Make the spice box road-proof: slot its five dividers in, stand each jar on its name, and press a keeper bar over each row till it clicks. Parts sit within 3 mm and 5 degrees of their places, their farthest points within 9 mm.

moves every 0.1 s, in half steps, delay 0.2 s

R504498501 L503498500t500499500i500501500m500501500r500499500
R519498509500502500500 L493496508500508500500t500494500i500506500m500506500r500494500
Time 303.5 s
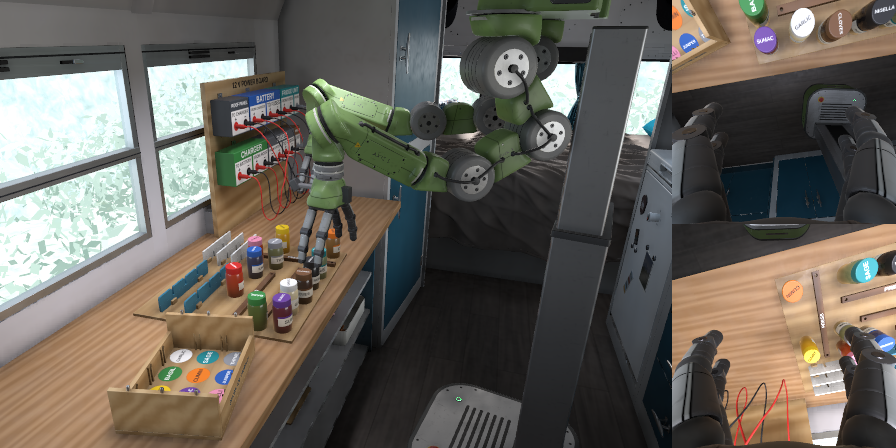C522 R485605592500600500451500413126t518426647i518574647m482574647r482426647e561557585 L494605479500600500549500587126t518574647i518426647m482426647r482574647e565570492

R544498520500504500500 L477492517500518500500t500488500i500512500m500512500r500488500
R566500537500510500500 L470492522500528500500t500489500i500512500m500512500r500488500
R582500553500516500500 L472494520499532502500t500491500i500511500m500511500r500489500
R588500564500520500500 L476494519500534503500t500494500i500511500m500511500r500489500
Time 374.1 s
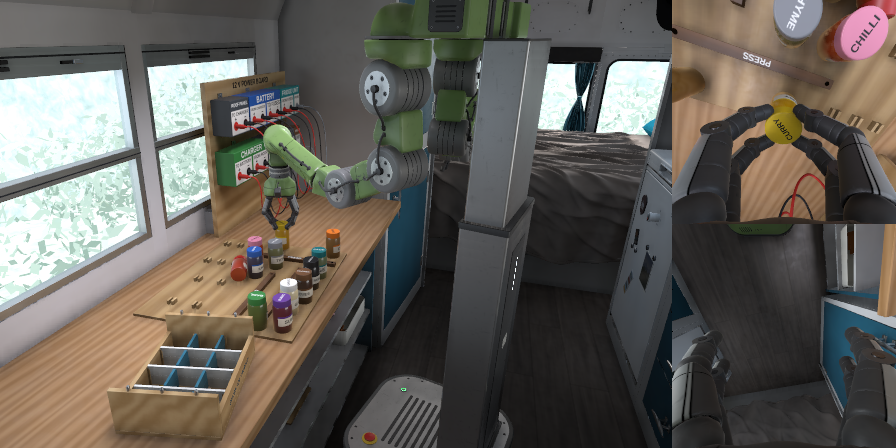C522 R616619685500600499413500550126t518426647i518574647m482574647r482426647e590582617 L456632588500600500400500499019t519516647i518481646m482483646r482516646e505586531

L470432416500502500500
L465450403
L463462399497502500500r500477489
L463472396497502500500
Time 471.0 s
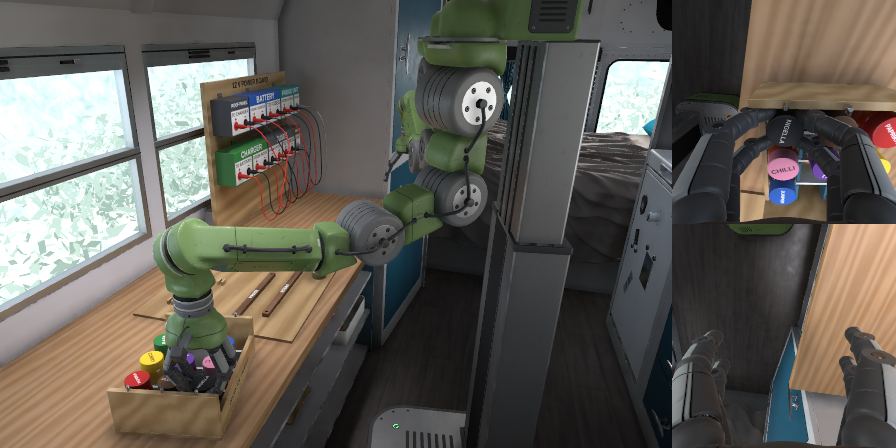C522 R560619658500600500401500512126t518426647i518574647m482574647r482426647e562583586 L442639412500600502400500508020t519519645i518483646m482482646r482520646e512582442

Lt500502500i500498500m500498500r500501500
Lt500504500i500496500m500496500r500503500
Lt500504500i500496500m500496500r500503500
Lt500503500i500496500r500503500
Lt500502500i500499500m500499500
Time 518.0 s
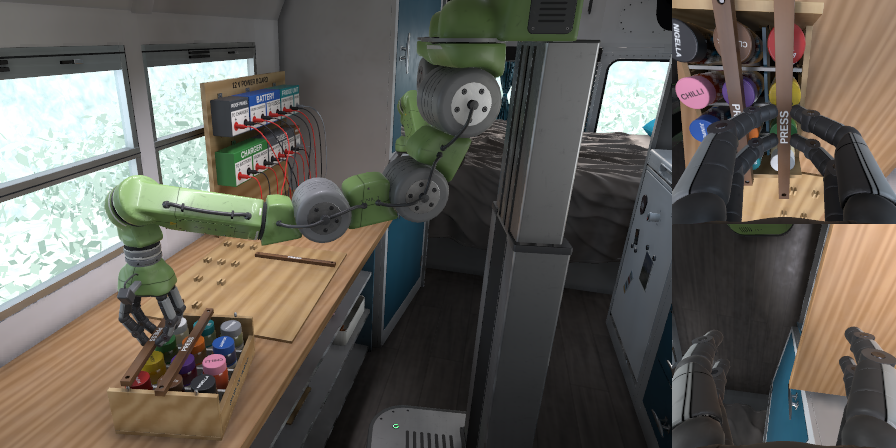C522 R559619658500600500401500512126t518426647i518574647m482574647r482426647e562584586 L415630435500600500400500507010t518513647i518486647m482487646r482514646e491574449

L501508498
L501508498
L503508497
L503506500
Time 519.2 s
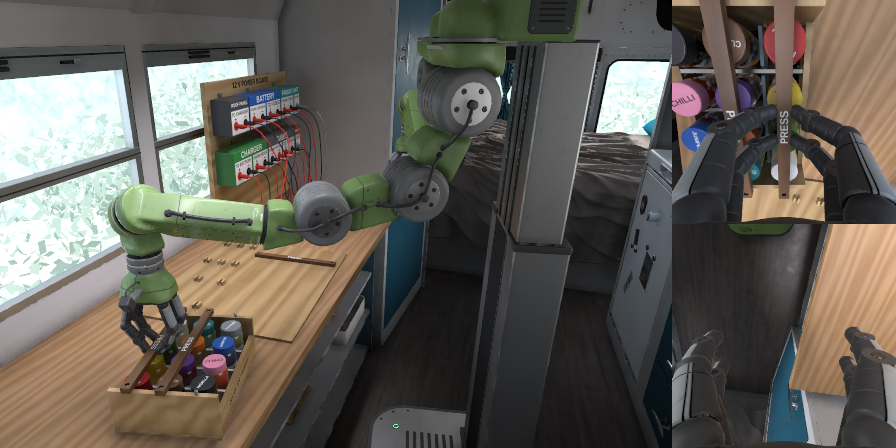C522 R560619658500600500401500512126t518426647i518574647m482574647r482426647e562584586 L415634435499600499400500510010t518513647i518486647m482487646r482514646e491576449

L504528498t500468479m500544469r500458470
L504528498i500545468
Lr500459471
L503516497
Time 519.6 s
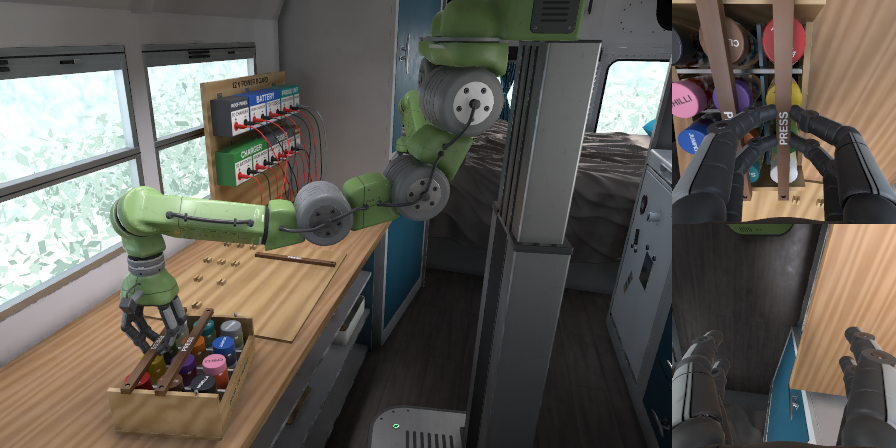C522 R560619658500600499401500512126t518426647i518574647m482574647r482426647e562584586 L415635435499600498401499510009t518511646i518487646m482488645r482512645e491576449

L503506497
L504500498
L504496498
L504494498
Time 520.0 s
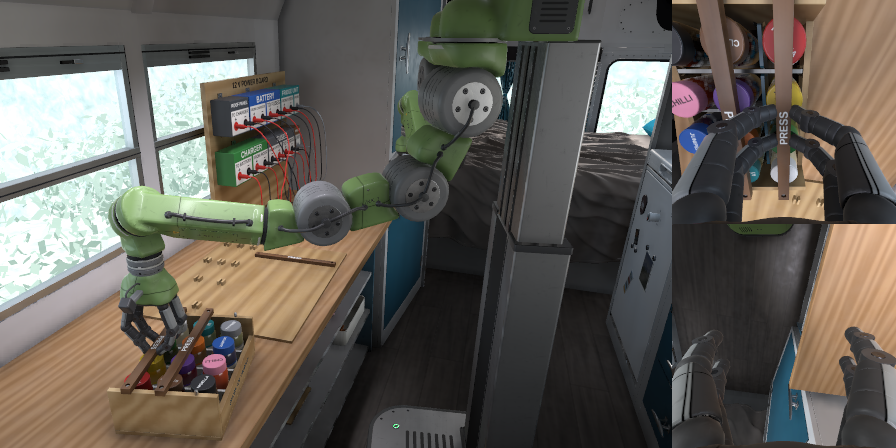C522 R559619658500600500401500512126t518426647i518574647m482574647r482426647e562584586 L415635435500600499400500510009t518511646i518487646m482488645r482513645e491576449

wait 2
Lt500483492i500526488m500525488r500476489
Lt500499500i500501500m500501500r500499500
Lt500501500i500499500m500499500r500501500
Lt500501499r500501499
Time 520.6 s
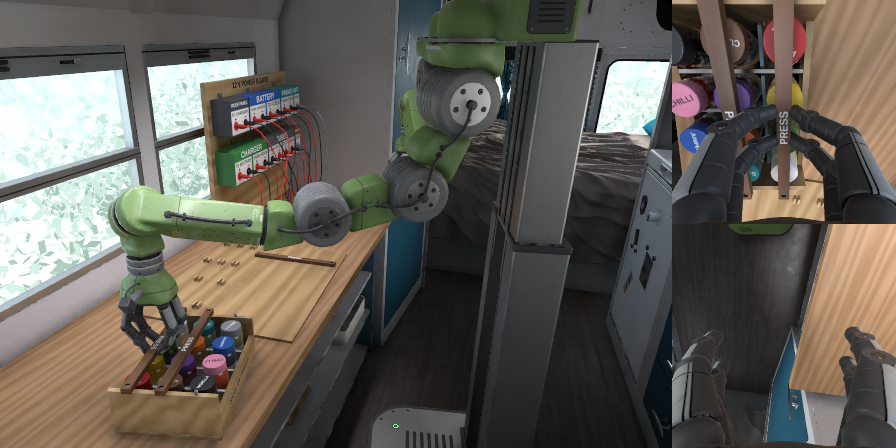C522 R559619658500600500401500512126t518426647i518574647m482574647r482426647e562584586 L415634435500600499400500510010t518512646i518486646m482487646r482513646e492576449

L501498498t500501499i500499499m500499499r500500499
Lt500501499i500498499m500498499r500501499
Lt500509500i500491500m500490500r500509500
Lt500509500i500491500r500511500
Lt500507501r500508501
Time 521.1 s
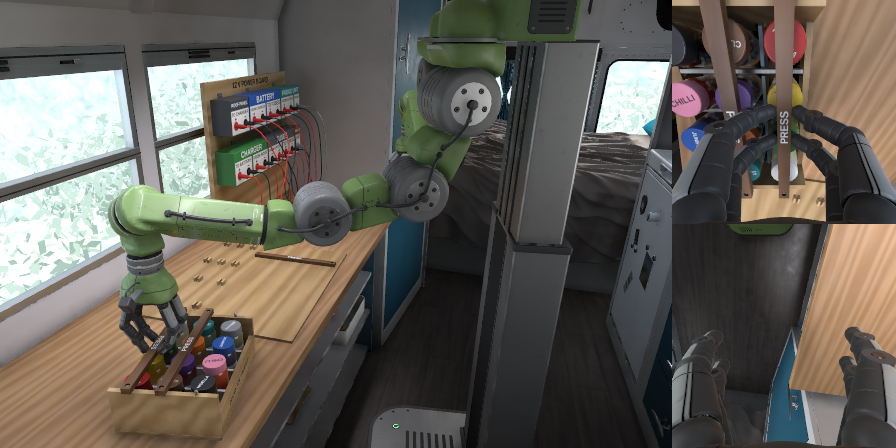C522 R560619658500600500401500512126t518426647i518574647m482574647r482426647e562584586 L415634435500600499400500510016t518516646i518484646m482484645r482516645e492576449

Lm500497501r500502501
L505488510
L512468526500498500500
L522462551500492500500
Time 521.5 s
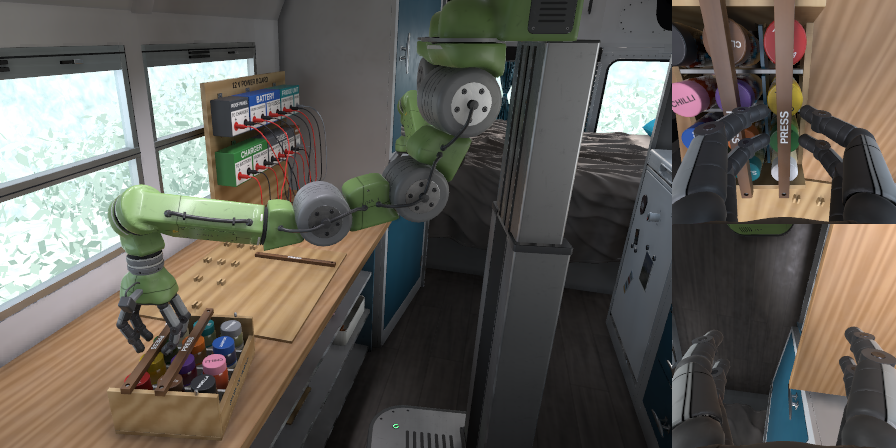C522 R559619658500600500401500512126t518426647i518574647m482574647r482426647e562584586 L415634435500600499400500510033t518524647i518475646m482476646r482525646e492576449

L534472580500482500500
L541484599500476500500
L541490605500472500500
L540494604501468498500
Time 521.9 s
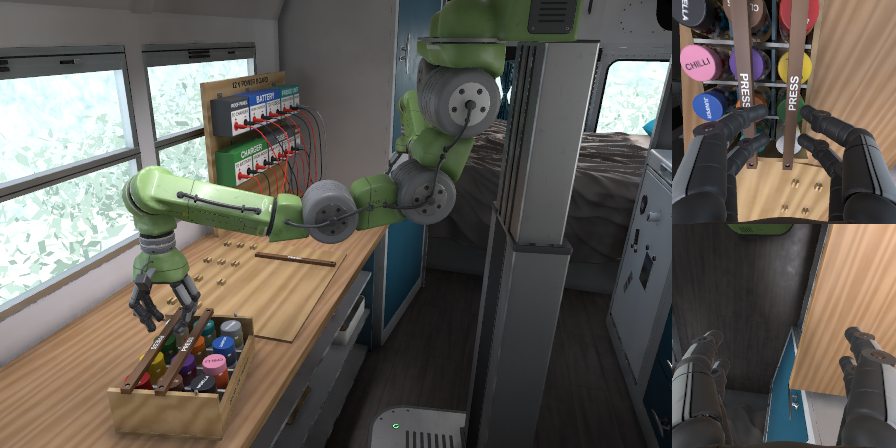C522 R560619658500600500401500512126t518426647i518574647m482574647r482426647e562584586 L421627449499600499400499501033t518524647i518475646m482476647r482524647e498578457

L540496604501468498500
L540498604501468498500
L541498605501468498500
L541498605503468500500
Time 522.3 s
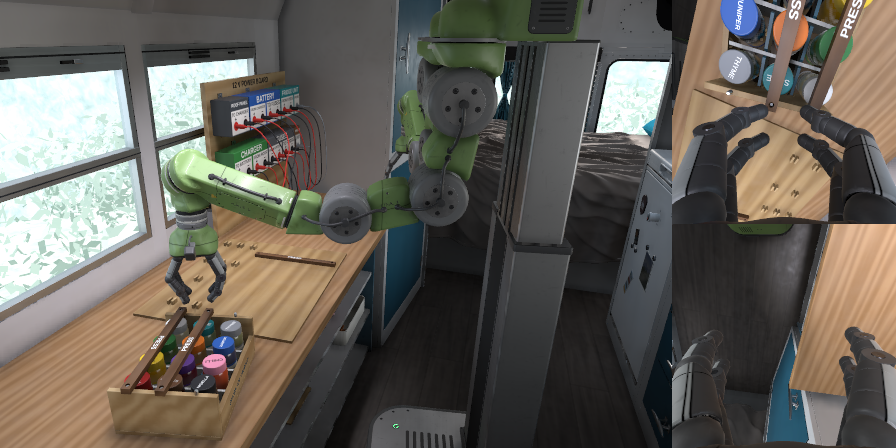C522 R560619658500600500401500512126t518426647i518574647m482574647r482426647e562584586 L429626472499600498403499477033t518524647i518475646m482476647r482524647e505582466

L541498602503468500500
L541500602501468498500
L541500602501468498500
L541500602503468500500
